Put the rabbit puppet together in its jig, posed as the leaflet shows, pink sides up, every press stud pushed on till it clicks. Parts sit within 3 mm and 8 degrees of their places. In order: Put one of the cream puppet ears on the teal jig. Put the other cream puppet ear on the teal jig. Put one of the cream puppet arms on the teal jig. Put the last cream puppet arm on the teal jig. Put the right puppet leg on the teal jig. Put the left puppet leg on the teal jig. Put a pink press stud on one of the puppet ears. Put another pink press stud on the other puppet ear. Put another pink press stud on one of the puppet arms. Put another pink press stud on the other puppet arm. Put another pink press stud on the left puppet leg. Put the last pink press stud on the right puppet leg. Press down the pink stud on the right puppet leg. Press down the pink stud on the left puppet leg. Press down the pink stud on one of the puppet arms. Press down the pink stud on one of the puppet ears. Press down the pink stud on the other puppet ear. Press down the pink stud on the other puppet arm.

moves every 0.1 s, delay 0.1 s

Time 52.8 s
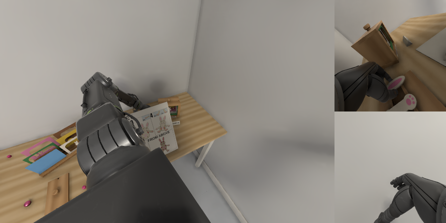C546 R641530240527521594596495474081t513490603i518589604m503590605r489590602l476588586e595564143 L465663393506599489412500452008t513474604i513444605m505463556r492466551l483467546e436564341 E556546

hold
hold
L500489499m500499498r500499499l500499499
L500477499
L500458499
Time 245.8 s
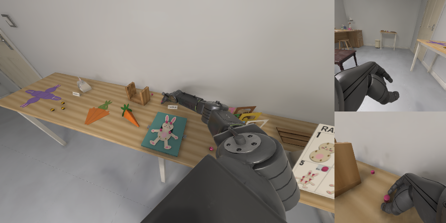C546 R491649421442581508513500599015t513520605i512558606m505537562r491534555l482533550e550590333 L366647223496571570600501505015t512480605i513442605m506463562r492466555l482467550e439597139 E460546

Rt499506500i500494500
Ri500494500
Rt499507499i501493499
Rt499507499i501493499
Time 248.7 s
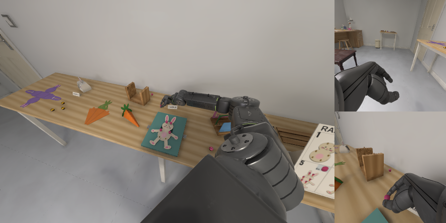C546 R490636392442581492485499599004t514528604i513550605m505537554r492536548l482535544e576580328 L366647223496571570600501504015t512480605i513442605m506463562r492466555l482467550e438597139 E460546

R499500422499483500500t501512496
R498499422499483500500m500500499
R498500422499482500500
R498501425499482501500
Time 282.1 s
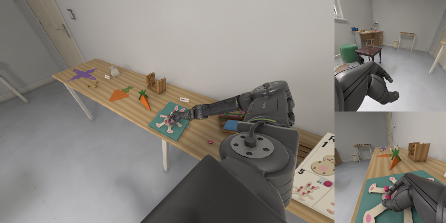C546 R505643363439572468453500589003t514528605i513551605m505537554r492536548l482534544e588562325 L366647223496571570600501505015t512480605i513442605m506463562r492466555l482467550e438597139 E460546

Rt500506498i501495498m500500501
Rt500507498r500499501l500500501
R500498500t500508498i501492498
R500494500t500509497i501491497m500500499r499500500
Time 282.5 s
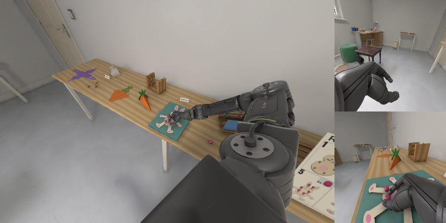C546 R505643363438572468453500589003t514528605i513551605m505537555r492535549l482534544e587562325 L366647223496571570600501505015t512480605i513442605m506463562r492466555l482467550e438597139 E460546

R500493499r499501499l500501499
Rt501505498i501494498l500500499
Rm500500501l501500500
Rt501506499r500499501l500499501
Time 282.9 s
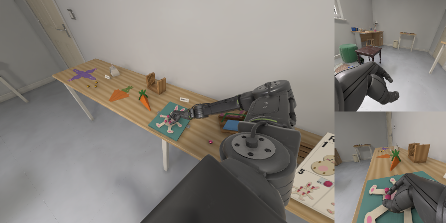C546 R505641363438572468453500589003t514528604i513551605m505537554r491536548l482535544e588561324 L366647223496571570600501505015t512480605i513442605m506463562r492466555l482467550e438597139 E460546

hold
hold
hold
hold
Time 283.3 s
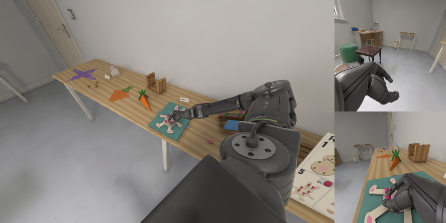C546 R505641363438572468453500589004t514528605i513551605m505537555r491535549l481534545e588561324 L366647223496571570600501505015t512480605i513442605m506463562r492466555l482467550e438597139 E460546

R502500500
R503501501
R503503501
R502504500
R501504499
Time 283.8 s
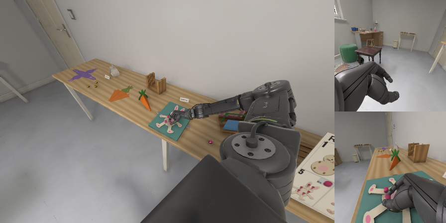C546 R506642363438572468453500589004t514528605i513551605m505537555r491535549l481534545e588561324 L366647223496571570600501505015t512480605i513442605m506463562r492466555l482467550e438597139 E460546

R500505499
R500505499
R500504499
R500499499t500507498i501493498m500500501
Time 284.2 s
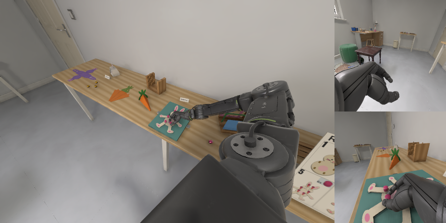C546 R506643363438572468453500588003t514528605i513551605m505537555r491535549l481534545e587562325 L366647223496571570600501505015t512480605i513442605m506463562r492466555l482467550e438597139 E460546

Rt500508498
Rm500500499l501501500
Rr500501499
hold
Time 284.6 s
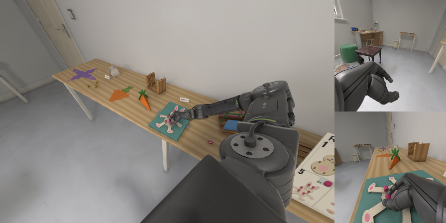C546 R506643363438572468454500589003t514528605i513551605m505537555r491535549l482534545e588562324 L366647223496571570600501505015t512480605i513442605m506463562r492466555l482467550e438597139 E460546

hold
Ri501492497l500500499
Rt499506498i501494498
R500497500m500500501l500499500
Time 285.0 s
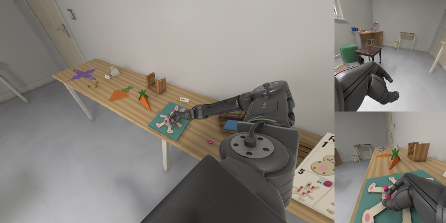C546 R506643363438572468454500589003t514528605i513551605m505537554r491536548l482535544e588562325 L366647223496571570600501505015t512480605i513442605m506463562r492466555l482467550e438597139 E460546

R500494500r500499501
R501493500t500506498i501494499l501500501
R501495499
hold
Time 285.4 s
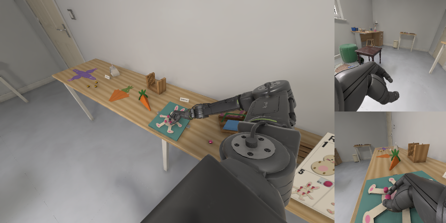C546 R506641363439572468453500588003t513528605i513552605m505537555r491535549l482534545e588562324 L366647223496571570600501505015t512480605i513442605m506463562r492466555l482467550e438597139 E460546

hold
hold
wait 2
Re501503497
hold
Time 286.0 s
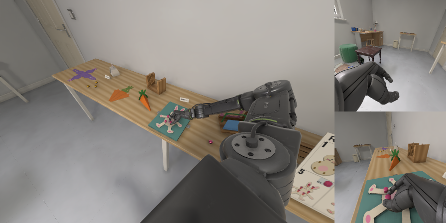C546 R506641363438572468453500589003t513528604i513551606m505537555r491535549l482534545e588561324 L366647223496571570600501505015t512480605i513442605m506463562r492466555l482467550e438597139 E460546

Re502505496
R500499500500500501500
Re502505496
Re503508495
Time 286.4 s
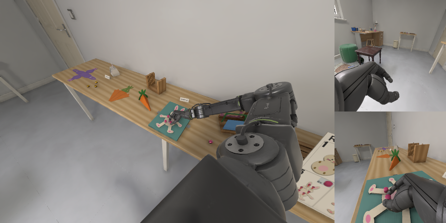C546 R506641363438572468453500588003t513528604i513551606m505537555r491535549l482534545e589562323 L366647223496571570600501505015t512480605i513442605m506463562r492466555l482467550e438597139 E460546

hold
hold
R500495499500505500500e505504494
R500493499500509500500
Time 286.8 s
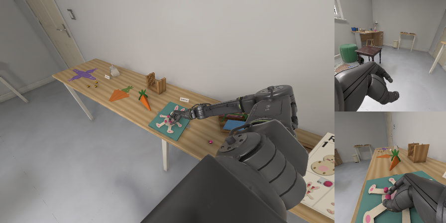C546 R506641363438572468453500589003t513528604i513551606m505537555r491535549l482534545e590564322 L366647223496571570600501505015t512480605i513442605m506463562r492466555l482467550e438597139 E460546

R500492498500512500500
R500493498500514500500
R500495497500514500500
R501497497500517500500
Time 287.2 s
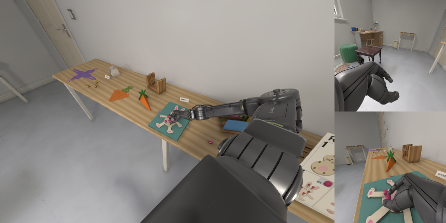C546 R505639363435572476465500594003t513528604i513551606m505537555r491535549l482534545e593565319 L366647223496571570600501505015t512480605i513442605m506463562r492466555l482467550e438597139 E460546

R502497498500521500500e516540464
R502498498500524500500t502506499m500500501
R502498497500526500500
R501499496500526500500
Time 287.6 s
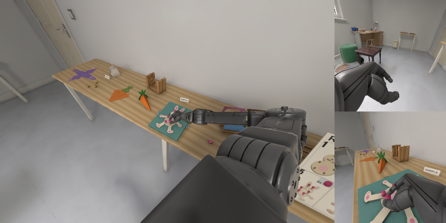C546 R505639362431572491487500599003t514528605i513551606m505537556r491535549l482534545e597576310 L366647223496571570600501505015t512480605i513442605m506463562r492466555l482467550e438597139 E460546

R500500496500526500500t501507498i501493498
R500502497501526500500t500506498
R499504497501525500500i501494498
R499504497500521500500e479540474
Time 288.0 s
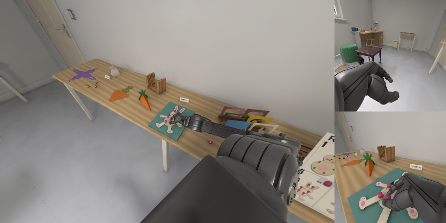C546 R506639362431572511516500599003t515528605i513551606m505537556r491535549l482534545e596594296 L366647223496571570600501505015t512480605i513442605m506463562r492466555l482467550e438597139 E460546

R498504498500515500500t500507498i501493498
R499503499500509500500t500506498i500494498
R500502499500505500500
R500501499500503500500
